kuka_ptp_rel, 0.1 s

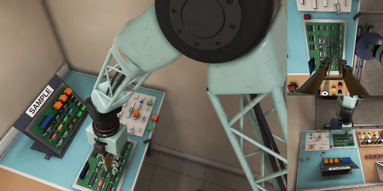R joints 15 30 123 19 33 65, 617 -92 69, -3 20 -98, -99 12 5, 23. Torso joints 28. Camera 388 162 907, 20 -60 -77, -95 -31 -1

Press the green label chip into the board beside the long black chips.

PTP_REL {A1 3.15, A2 0.47, A3 0.04, A4 3.68, A5 1.79, A6 -4.23}
